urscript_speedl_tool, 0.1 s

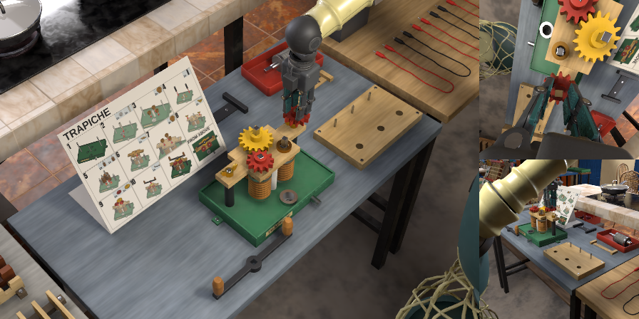R 147 1186 1217, 0 100 0, -74 0 68, 29. Base. Camera 1407, 0 75 66, 100 0 0

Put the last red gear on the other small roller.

speedl(in_tool([0.188, -0.046, -0.015, 0.04, 0.00, -0.03]), a=5)
rq_move(254)
set_base([0.000, 0.000, 0.00])
